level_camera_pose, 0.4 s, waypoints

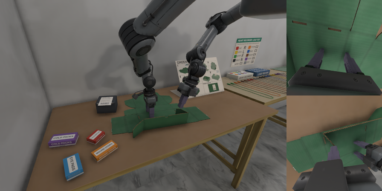R 205 370 680, -32 94 -8, -92 -33 -22, 0. L 36 445 727, 4 100 1, -23 0 97, 65. Base. Camera 461, -1 41 91, 100 1 0
R551592420468594492408467478000 L509611432504600501477500597065 B500500500

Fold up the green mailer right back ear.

R563591439489599497403489477000 L510614431505600501478500597066
